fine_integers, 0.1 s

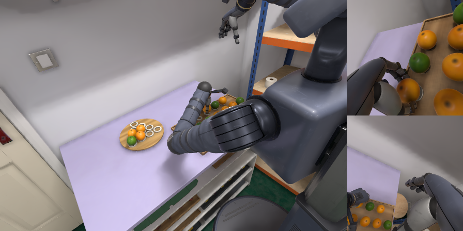R 500 -60 453, 0 0 -100, 100 0 0, 96, tips 15 -12 123, 21 106 124, 4 106 125, -13 107 122, -28 104 102. L 566 13 51, 0 0 -100, -87 50 0, 43, tips 15 -18 124, 24 -75 125, 6 -75 125, -10 -40 63, -21 -40 57. Base. Camera -197 464 706, 75 -23 -62, -38 -92 -11
50048,-5985,45266,-22213,-22208,14,9600,1494,-1204,12306,2112,10566,12424,394,10634,12532,-1255,10669,12162,-2816,10436,10223,56567,1252,5109,-15716,27162,54,4253,1506,-1769,12422,2392,-7532,12536,624,-7512,12500,-1012,-4011,6318,-2096,-3977,5694,0,0,0

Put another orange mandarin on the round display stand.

50011,-5969,45295,-22225,-22205,5,9600,1492,-1200,12307,2112,10562,12425,393,10631,12533,-1256,10666,12164,-2816,10434,10224,56991,3487,7388,-15365,27381,-8,2713,1615,-3546,12089,2288,-6505,12361,600,-6548,12281,-1015,-4012,6088,-2097,-3975,5499,-2,1,-3
